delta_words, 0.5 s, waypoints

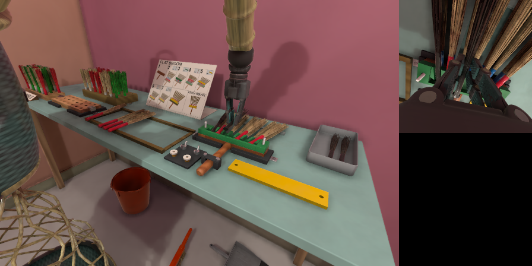R 141 272 673, 0 100 0, 87 0 -49, 16. Base. Camera 355, 1 45 89, 100 -2 0

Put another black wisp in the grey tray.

R right 98 up 21 near 33 tipaway 0 close 3 B500500500
